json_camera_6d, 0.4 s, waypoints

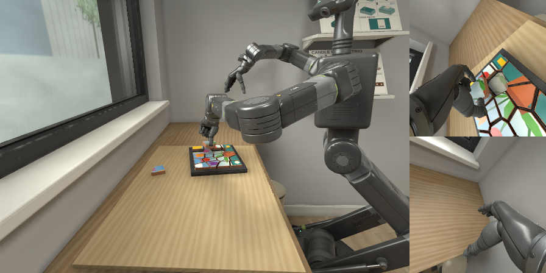R 165 -250 1218, 2 95 31, -76 -19 63, 96, tips 15 -12 123, 21 106 124, 4 106 125, -13 107 122, -28 104 102. L 21 33 956, -17 94 30, 4 31 -95, 28, tips 17 -18 107, 16 -77 108, 6 -44 63, -10 -42 57, -22 -42 52. Base. Camera 395, -3 -95 -31
{"right": {"position": [0.165, -0.250, 1.218], "rotation": [-0.654, 0.252, -0.714, -0.756, -0.187, 0.627], "gripper": 0.096, "thumb": [0.015, -0.012, 0.123], "index": [0.021, 0.106, 0.124], "middle": [0.004, 0.106, 0.125], "ring": [-0.013, 0.107, 0.122], "little": [-0.028, 0.104, 0.102]}, "left": {"position": [0.021, 0.033, 0.956], "rotation": [0.985, 0.149, 0.088, 0.039, 0.305, -0.951], "gripper": 0.028, "thumb": [0.017, -0.018, 0.107], "index": [0.016, -0.077, 0.108], "middle": [0.006, -0.044, 0.063], "ring": [-0.010, -0.042, 0.057], "little": [-0.022, -0.042, 0.052]}, "base": [0.000, 0.000, 0.000]}

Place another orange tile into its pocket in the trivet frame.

{"right": {"position": [0.165, -0.251, 1.218], "rotation": [-0.654, 0.252, -0.713, -0.756, -0.187, 0.627], "gripper": 0.096, "thumb": [0.015, -0.013, 0.123], "index": [0.021, 0.106, 0.124], "middle": [0.004, 0.106, 0.125], "ring": [-0.013, 0.107, 0.122], "little": [-0.028, 0.104, 0.102]}, "left": {"position": [0.057, 0.044, 0.966], "rotation": [0.985, 0.145, 0.097, 0.048, 0.304, -0.951], "gripper": 0.013, "thumb": [0.017, -0.023, 0.105], "index": [0.017, -0.070, 0.106], "middle": [0.007, -0.044, 0.063], "ring": [-0.010, -0.042, 0.057], "little": [-0.022, -0.042, 0.051]}, "base": [0.000, 0.000, 0.000]}
